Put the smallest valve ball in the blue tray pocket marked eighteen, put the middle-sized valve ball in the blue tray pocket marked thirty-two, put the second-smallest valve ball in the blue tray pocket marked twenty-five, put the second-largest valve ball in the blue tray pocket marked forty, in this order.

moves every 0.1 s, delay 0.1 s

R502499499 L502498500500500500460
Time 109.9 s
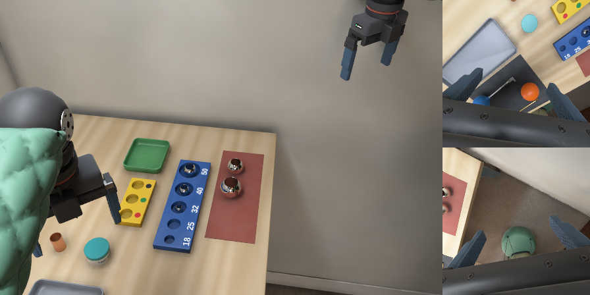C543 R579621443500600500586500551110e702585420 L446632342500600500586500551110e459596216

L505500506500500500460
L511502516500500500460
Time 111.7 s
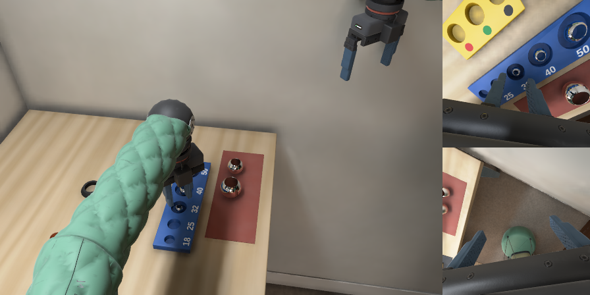C543 R578622444500600500586500551110e702584420 L477677397500600499585500553035e464601271

hold
L501498499
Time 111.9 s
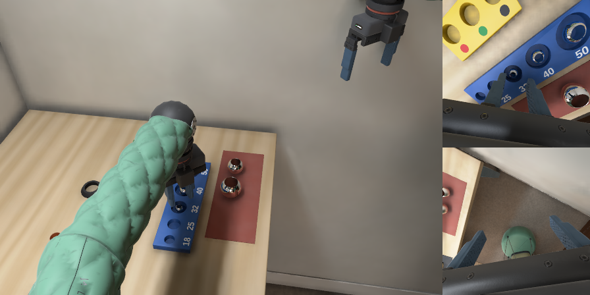C543 R579621443500600500586500551110e702584420 L477677397500600500585500553035e464601271

hold
hold
hold
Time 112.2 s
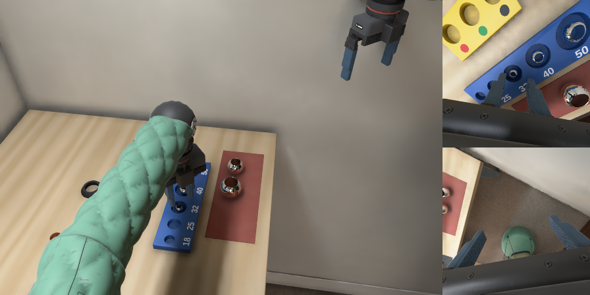C543 R579621444500600500586500551110e702584420 L477677397500600500585500553035e464601272

L501497499
hold
hold
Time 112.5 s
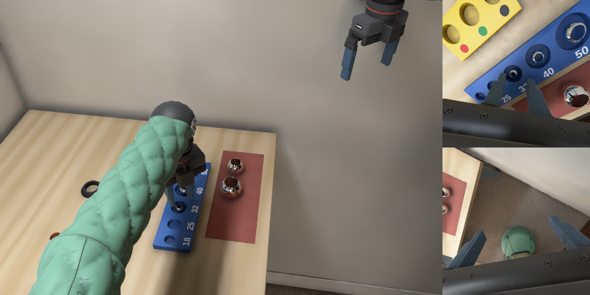C543 R579621444500600500586500551110e702584420 L477677397500600500585500553035e464601271

L502498499
hold
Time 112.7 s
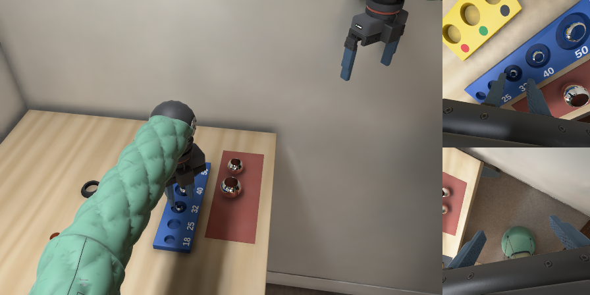C543 R579621443500600500586500551110e702584420 L477677397500600500585500553035e464601271

L501500499
L501507500
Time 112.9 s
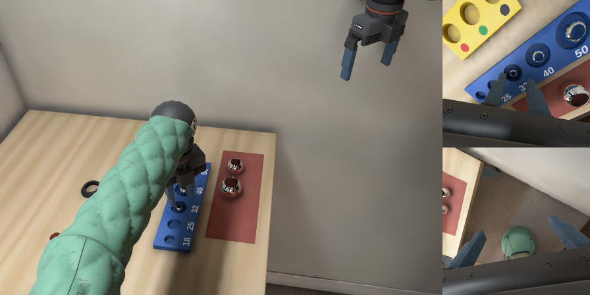C543 R579621443500600500586500551110e702584420 L477677397500600500585500553035e464601271

L501514500e502509511
L501512500e502508510
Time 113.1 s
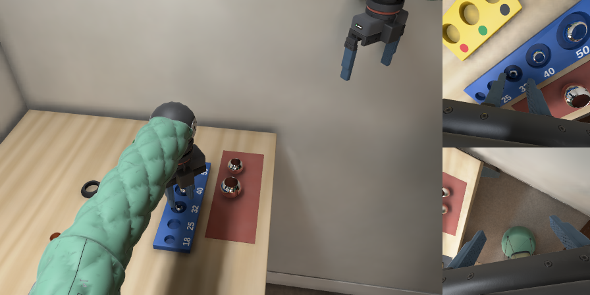C543 R579621443500600500586500551110e702584420 L477679397500600500585500553035e464602272

L501505500501500500500e502506509
hold
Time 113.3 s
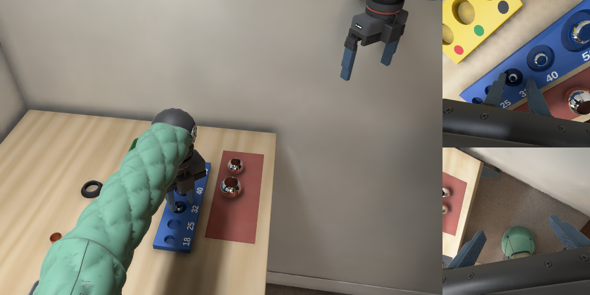C543 R578622444500600500586500551110e702584420 L477682397500600500585500553035e464603272

hold
hold
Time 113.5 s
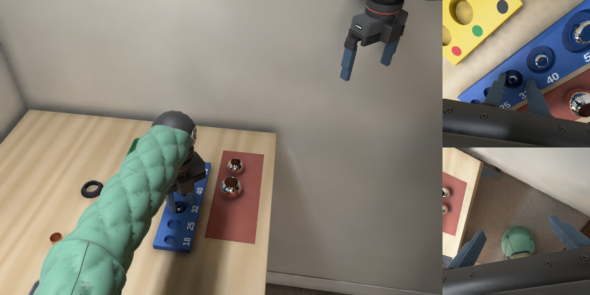C543 R579621444500600500586500551110e702584420 L477682397500600500585500553035e464603272

hold
hold
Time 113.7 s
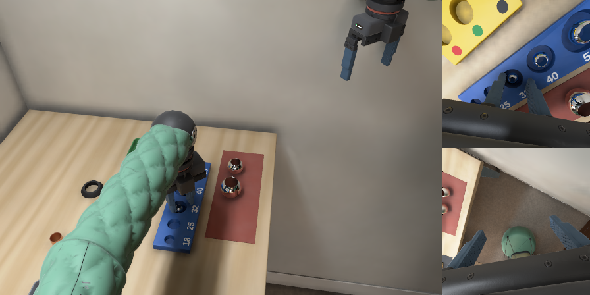C543 R579621444500600500586500551110e702584420 L477682397500600500585500553035e464603272

hold
L502498500
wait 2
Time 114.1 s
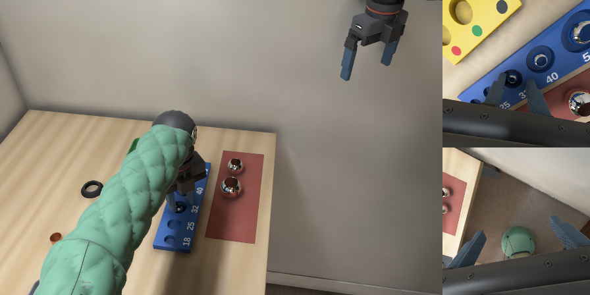C543 R579621444500600500586500551110e702584420 L477682397500600500585500553035e464603272

L502498500
L503498501
L504499502499501500500
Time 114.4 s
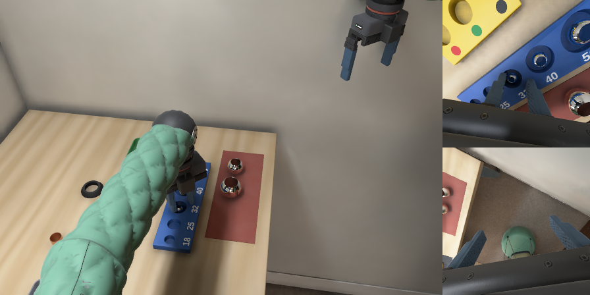C543 R579621443500600500586500551110e702584420 L477682397500600500585500553035e464603272

L505499502
L506498502501500499500
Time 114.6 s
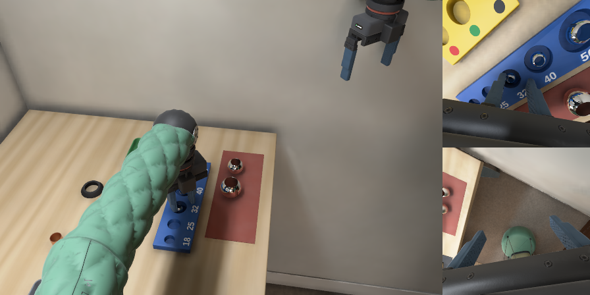C543 R579621443500600500586500551110e702584420 L478682398500600500585500552035e464603273

L504499501504500495500
L502501500506500490500
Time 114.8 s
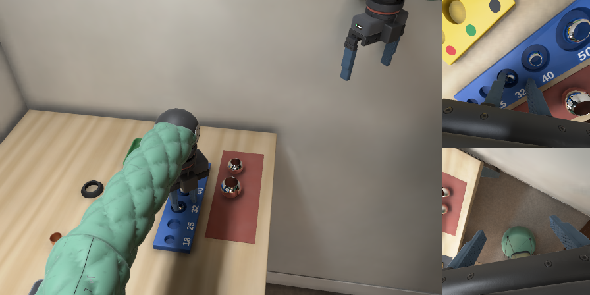C543 R579622444500600500586500551110e702584420 L479682398502600501585498552035e464604272

L501502500508500487500
L501503500508500487500
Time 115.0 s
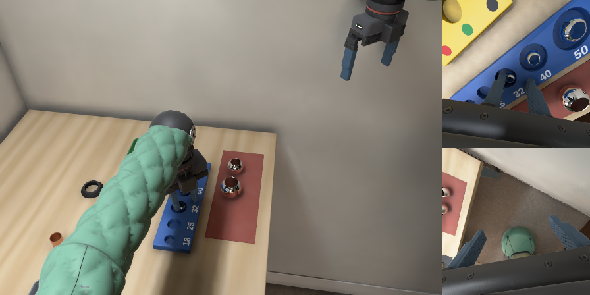C543 R579621444500600500586500551110e702584420 L479682398510599506585488552035e462608268

L502503500506500490500
L502502500504500493500
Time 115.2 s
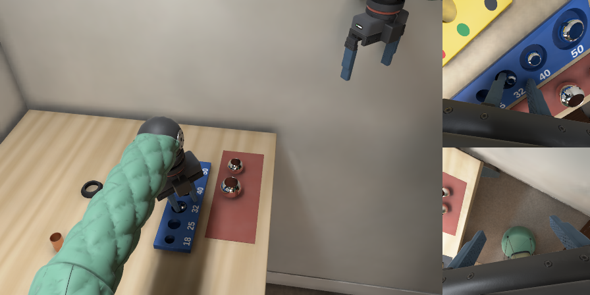C543 R579621443500600500586500551110e702584420 L479684398519597511583478551035e461611266

hold
L501499500501500499500
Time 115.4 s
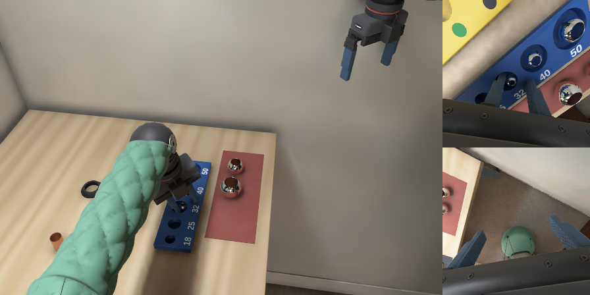C543 R578621444500600500586500551110e702584420 L479684399523596514582473550035e460612265

Le502502508
L501499499500500500492
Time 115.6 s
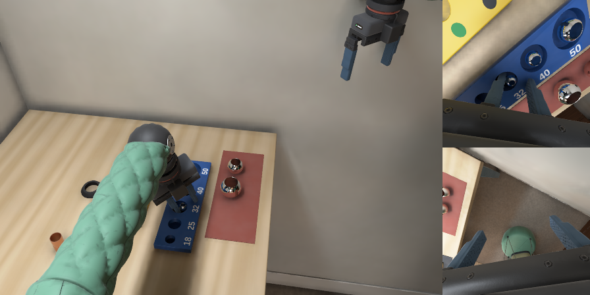C543 R579621443500600500586500551110e702584420 L479684399524596514582472550035e460612265

hold
L501499499500500500492
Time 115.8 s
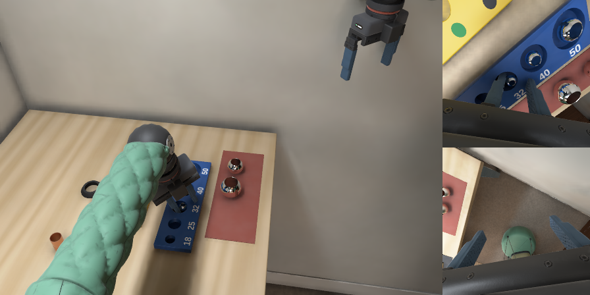C543 R579621443500600500586500551110e702584420 L479684399524596514582472550034e460612265

L501500499500499500492
hold
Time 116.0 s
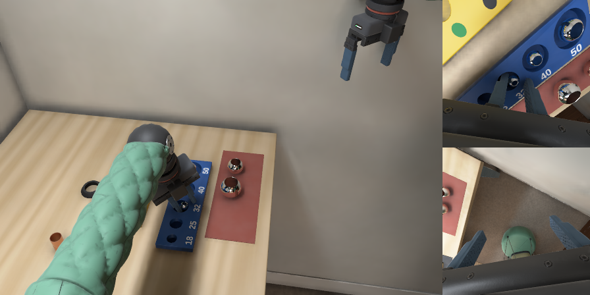C543 R578621443500600500586500551110e702584420 L479683399524596515582472550023e460612264

L501500500500500501493
hold
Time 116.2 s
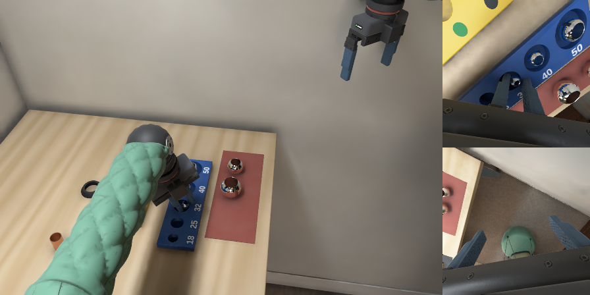C543 R579621443500600500586500551110e702584420 L479683399524596515581472551018e460612264

L502501500
hold
L502501500499500500497
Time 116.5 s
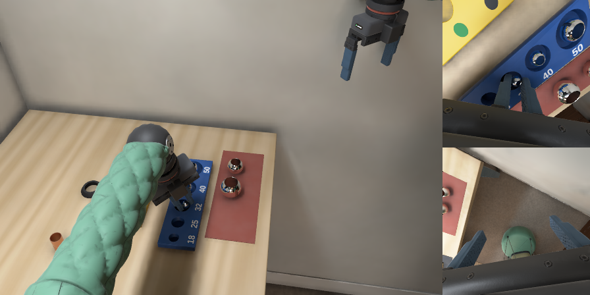C543 R579621443500600500586500551110e702584420 L479683399524596515582472551018e460612264

hold
hold
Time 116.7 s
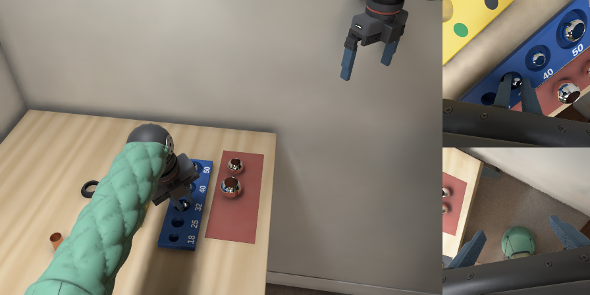C543 R579621443500600500586500551110e702584420 L479683399524596514582472551017e460612265

L499491498
L497481494
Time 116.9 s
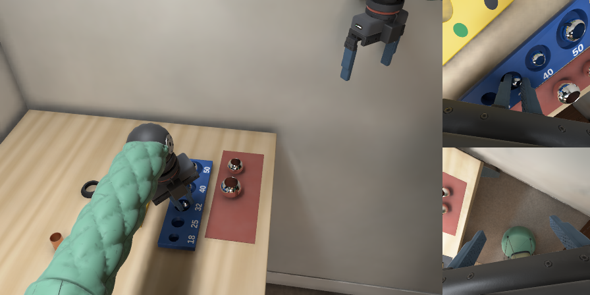C543 R579621444500600500586500551110e702584420 L479683399524596514582472551017e460612264

L496480482500500501500
L496487469498500503500e497493483
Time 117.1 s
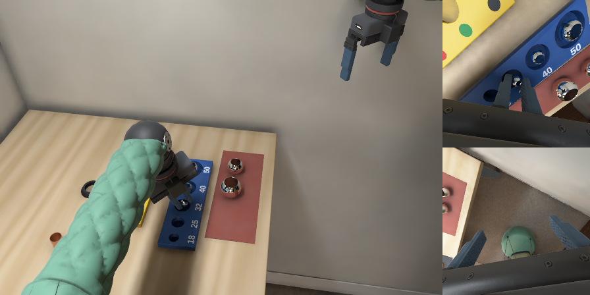C543 R578622444500600500586500551110e702584420 L478679397524596514582472551017e459610260

L495493460497500504500
L496495458498500505500
